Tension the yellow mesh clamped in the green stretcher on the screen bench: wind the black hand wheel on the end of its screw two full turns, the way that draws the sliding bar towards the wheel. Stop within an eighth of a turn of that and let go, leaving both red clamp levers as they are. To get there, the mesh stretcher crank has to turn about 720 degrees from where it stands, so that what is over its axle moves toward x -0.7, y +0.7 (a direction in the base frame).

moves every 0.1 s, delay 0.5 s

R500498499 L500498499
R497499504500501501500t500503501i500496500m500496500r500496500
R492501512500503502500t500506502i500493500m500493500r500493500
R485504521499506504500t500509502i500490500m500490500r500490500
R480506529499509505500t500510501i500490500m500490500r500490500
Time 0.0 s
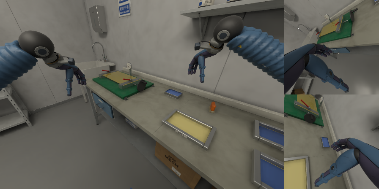C529 R574545387500600500500500600116t515473639i523611642m506611642r489611637e664551302 L412557374500600500501500400116t515527639i523389642m506389642r490388637e325565288

R476507536499510506500t500509503i500490500m500489500r500490500
R474508539499511507500t500509501i500490500m500489500r500490500
R472509540500511508500t500511500i500489500m500489500r500489500
R472509540500511508500t500512500i500489500m500490500r500489500
R472509540500511508500t500505500i500489500m500490500r500489500
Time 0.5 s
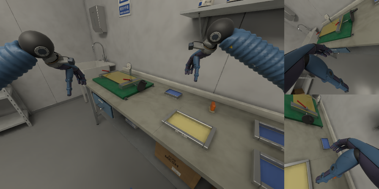C529 R568547396494600499508502600102t515483641i523600642m506600642r490601637e658552309 L412557374500600500501500400116t515527639i523389642m506389642r490388637e325565288

R472509540500512507500t500503500i500495500m500490500r500490500 L501498499
R472510539499512507500t500504498i500495500m500495500r500495500
R472511539499511508500t500506499i500496500m500496500r500497500
R473511539500511508500t500506501i500496500
R473512539500512507500
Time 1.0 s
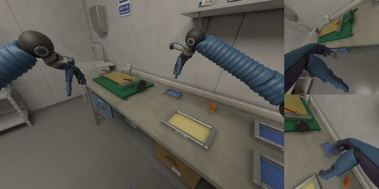C529 R553553418480598499528507596071t515497645i523582642m506583642r490583637e642554324 L412557374500600500501500400116t515527639i523389642m506389642r490388637e325565288

R472513538500512507500t500504500
R472514538500511508500t500504500
R472515537500511508500i500497500m500499500
R472517536500512507500t500501500i500500499m500501500
R472517533500511507500i500501500m500501500
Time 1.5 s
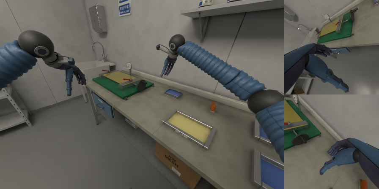C529 R536559440467594502546514588058t515503644i523576642m506576642r490577637e623556337 L412558374500600500501500400116t515527639i523389642m506389642r490388637e325565288

R474517528500510507500
R479517522500509506500
R484516515500507505500
R489512509501505503500e480510505
R493509504501504502500e486510503
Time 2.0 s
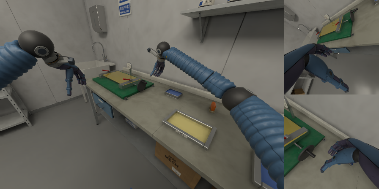C529 R520568460455589508561524576054t515507644i523575642m506576642r490577637e602558346 L413558374500600500501500400116t515527639i523389642m506389642r490388637e326565288

R496505501
R499500500500501501500
R501498499
hold
hold
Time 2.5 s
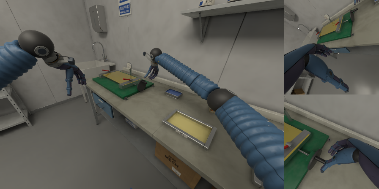C529 R511577469450585513567529568054t515507644i523576642m506576642r490577637e592562349 L413557374500600500501500400116t515527639i523389642m506389642r490388637e326565288

hold
hold
R502496498
hold
R502497498
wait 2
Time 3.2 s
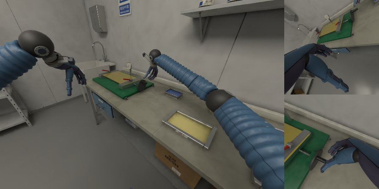C529 R511577469449585514568529568054t515507644i523576642m506576642r490577637e591563349 L413558374500600500501500400116t515527639i523389642m506389642r490388637e326565288

Rt499504500m500497500
Rt499505500m501494502
Rm500487496
Rt500501500m499487496
Rm498488495
Rm499488494
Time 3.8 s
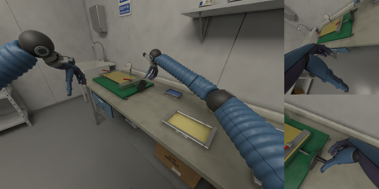C529 R511577469449585514568529568053t515508644i523576642m506576642r490577637e592563349 L413558374500600500501500400116t515527639i523389642m506389642r490388637e326565288

Rm500488494
Rm500489493
Rm500490493
Rm500490493
Rm500490492
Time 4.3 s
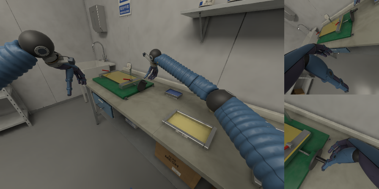C529 R511577469449585514568529568039t515512644i523576642m505557637r490577637e592563349 L413558374500600500501500400116t515527639i523389642m506389642r490388637e326565288

Rm500491492
Rm500491491
R498504499m500492491
R494510500m500493491
R491516501m500493491
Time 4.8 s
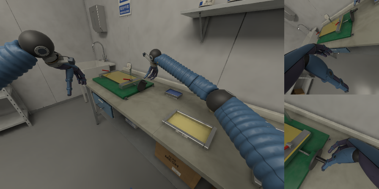C529 R511577469449585514568529568030t515512644i523576642m505539625r490577637e592563349 L413558374500600500501500400116t515527639i523389642m506389642r490388637e326565288

R490517501m500493490
R490517500m501494490
R491515501m501494490
R492513501m500495490
R494510500m500495490
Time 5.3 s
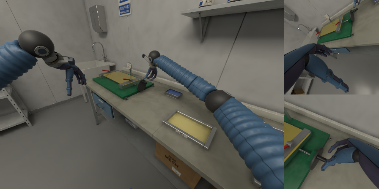C529 R509581469449585514567529568025t515512644i523576642m505527612r490577637e590564349 L413558374500600500501500400116t515527639i523389642m506389642r490388637e326565288

R497507500m500496490
R498504500m500497490
R498503500m500498492
R498502499m500498491
Rm501498490
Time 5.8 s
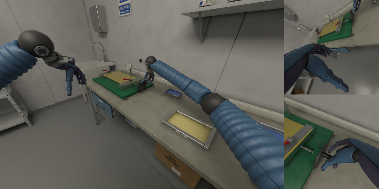C529 R504590470449585514567529568021t515512644i523576642m505519597r490577637e587568349 L413557374500600500501500400116t515527639i523389642m506389642r490388637e326565288

R499501499m501499491
Rm501500493
hold
Rt499510500i500491500m500505501r500491500
Rt499518500i503494502m500504500r498494502
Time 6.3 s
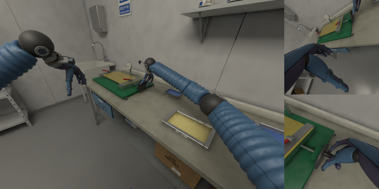C529 R503592471449585514568529568019t515512644i523576642m505516583r490577637e586569350 L413558374500600500501500400116t515527639i523389642m506389642r490388637e326565288

Rt499518499i503493501m499504500r498487497
Rt499512499i502493501m499503498r499487496
Ri500492500m499503498r501488496
Rt499504499i499492499m500503497r501489496
Rt498506499i498491498m500502496r501490496
Rt498507499i499491499m501502496r501490496
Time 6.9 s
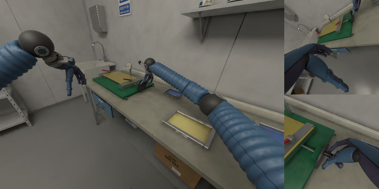C529 R502592471449585514567529568006t516523644i525570644m506520579r488570639e585569350 L413557374500600500501500400116t515527639i523389642m506389642r490388637e326565288

Rt498508499m501501495r501491497
Rt498510499m501501495r501492497
Rt498511499m500502496r501492497
Rt498512498m500503497r500492497
Rt498513498m500503497r500491496
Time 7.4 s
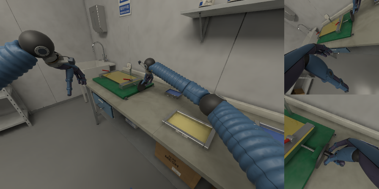C529 R502592471450585514568529568000t515531644i525561644m505525575r489550631e585569350 L413558374500600500501500400116t515527639i523389642m506389642r490388637e326565288

R501499498t500501500m500502496
R499499496m500502495r501491494
R495500492t500501500m500502495r502490493
R489502486t499505499m501502495r500490492 L501498498
R485506483500500500500t498509499m502503498
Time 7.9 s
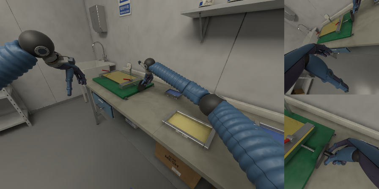C529 R502592471449585514568529568000t515532644i526561645m505528571r490541629e585569350 L413557374500600500501500400116t515527639i523389642m506389642r490388637e326565288

R485514483t497513498m502503500r501490492e495516499
R487520485
R491528490t500505499m499499506r500496499
R497532496t501506499m499499507r501495499
R504530503t501507499m499500507r501494499
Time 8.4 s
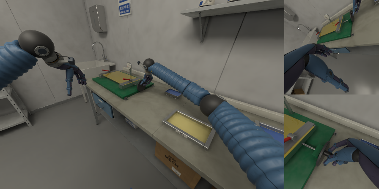C529 R499594467449585514567529568000t516529644i526558644m505531565r491538627e586571349 L413558374500600500501500400116t515527639i523389642m506389642r490388637e326565287

R510529509t501510499m500500508r501492496
R516524514t500514498r501491494
R520516518t500516498m501499504r501492493
R523507521
R524499522t499505499m501501494r501501498
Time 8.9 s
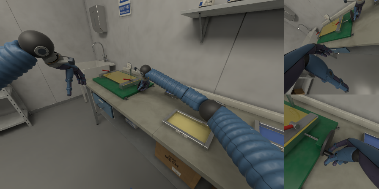C529 R494606463450586514567528568000t515530644i526559644m505531567r490539628e587579348 L413558374500600500501500400116t515527639i523389642m506389642r490388637e326565288

R523488521t499507499m502501493
R521480519t500511499m502501493r500498496
R516473514t500515498m501501497r500494496
R512468508t500518497m500501500r501491495
R506465502t500519497m499501501r501492497e491486503
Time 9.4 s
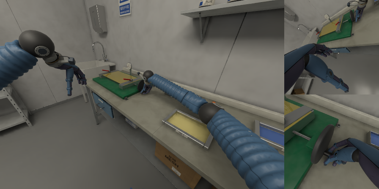C529 R503615471450585513567529568000t515529644i525558644m505529570r491538627e586580348 L413557374500600500501500400116t515527639i523389642m506389642r490388637e326565288

R500464497
R495467491
R488471485t499494500m500499500r502493495
R482477480t498491501r502490493
R479484477t497489501r501490492 L501498498
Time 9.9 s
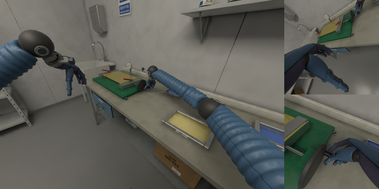C529 R510605478449585513567529568000t515533644i526561645m506531567r488539627e585573349 L413557374500600500501500400116t515527639i523389642m506389642r490388637e326565288

R477496477t496493500m501500500r500490492
R478504478t497500500m502501501r499490493
R480512480t499508499m502502502
R484519483t501508500m502504504
R490524488r501491494
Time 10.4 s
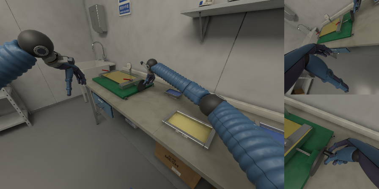C529 R504593472449585514567529568001t515529644i526559645m505530567r491540628e586569349 L413557373500600500501500400116t515527639i523389642m506389642r490388637e326565287

R495519494t501510499m501503504r501491495e494516499
Rt500514498m500502504
Rt499517497m499501504r501493497
R501498499500500500500t499518497m498500504 L501498499
Rt498519497m498498503r501493496
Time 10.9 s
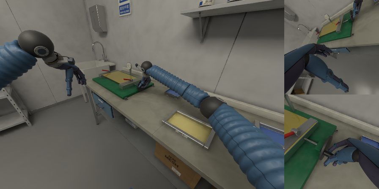C529 R495599464450585514567529568001t515528644i526558644m506531567r490538626e587575349 L413558374500600500501500400116t515527639i523389642m506389642r490388637e326565288

Rm499497501r501492494
hold
hold
R502500500
R501504500500502501500
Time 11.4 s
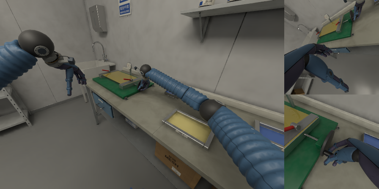C529 R495602463450586513567528569000t516532644i526559644m505532569r490538628e587576349 L413557374500600500501500400116t515527639i523389642m506389642r490388637e326565288

R501509501
R502516502t500502500m502500499r500499499
R504522504t501504500m503501498
R509526508t502507500m503503499
R514523512499501501500t503513499m503503500r501497498
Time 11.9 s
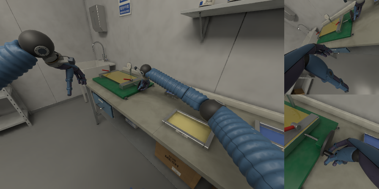C529 R495602463450585513567529569000t515531644i526559644m504530569r490537627e587577348 L413557374500600500501500400116t515527639i523389642m506389642r490388637e326565288

R518515516t502518498r501495497
R521509518t500518497m500503501r501494496
R522502519t498519497m499502502r500492495
R523494520t498503500m499499501r499497498
R522487519t498506499m499498502r499495496
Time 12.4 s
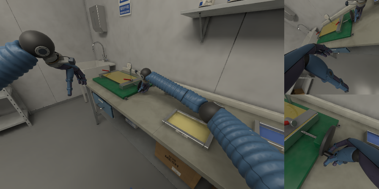C529 R497612465450585514568529568001t515528644i525557644m506531566r490538627e587580348 L413558374500600500501500400116t515527639i523389642m506389642r490388637e326565288

R520480516t498509499m499497502r500493495
R515473511t498514498m500500501r501492494
R511469507t499519497m501501500r501492494
R505467501r501491494
R500467496t500519497
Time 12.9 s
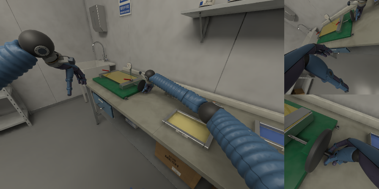C529 R506614475450585514568529568001t515528644i525558644m506531567r490539627e586578349 L413557374500600500501500400116t515527639i523389642m506389642r490388637e326565288

R495469491t501502500r500498500e493491502
R489471486t502501500r500495498
R485479483r501490494
R485486483t501503500r502490493
R487493485t499505500r502490492 L501499499
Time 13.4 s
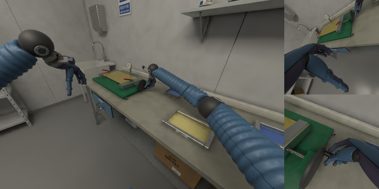C529 R510602478449585514568529568000t514531644i526560645m505531567r490539627e585571349 L413557374500600500501500400116t515527639i523389642m506389642r490388637e326565288

R490497489t497507499r502490492
R494499493t496509498
Rt499502499r501500500
Rt499503500r501499501
Rm501501501r501497500
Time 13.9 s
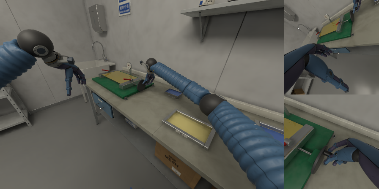C529 R504593472449585514568529568000t517530644i526560645m505530567r489537627e586569349 L413557373500600500501500400116t515527639i523389642m506389642r490388637e326565287

R498500498t499505499m501501502r501493497
Rt500482500i500509501r500509504
Rt506482501i500514503m501501503r500508503
R498500498t510495503i498514502m501501503r500512506
Rt503496503i499514502r500512505 L501498499
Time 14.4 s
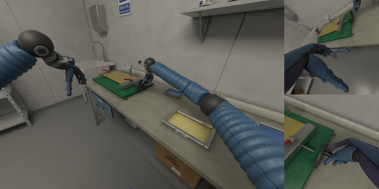C529 R502592470450585514568529568000t515531644i526560645m505530567r490540629e586569349 L413557374500600500501500400116t515527639i523389642m506389642r490388637e326565288

Rt498496502i502513501m499500500r500512505 L501498499
Rt496497501i503512500m498499497r500511503
Rt497495501i503509499m498498496r500511502
Rt498494500i502509498m498498495r500510501
Rt499494500i502509498m500498496r499510501
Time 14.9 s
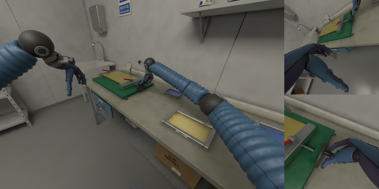C529 R502592470450585514568529567018t523520646i525574647m506531569r491552635e586569350 L413557374500600500501500400116t515527639i523389642m506389642r490388637e326565288

R499500498t499494500i501507499m501499498r499510500
Rt499492499m503501501r499510500
Rt499490498m503502504r500509499
Rt499490498i500501500m503503505r500510499
R502498498t500495499m501502505r500510499
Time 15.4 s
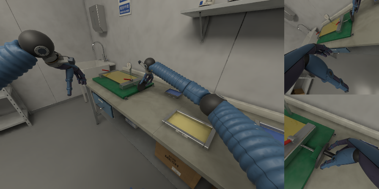C529 R502592470450585514568529567034t518512648i529593647m504530565r491570639e586569349 L413557374500600500501500400116t515527639i523389642m506389642r490388637e326565288

R506492497t500496500m499502504r500510499
R511482496t500496500m497500501r500510499
R516471495t499494499i497503498m498499498r500510499
R519462494t499491498i496505498m499498497r500507499
R520456494t498489496i496504497r500504500
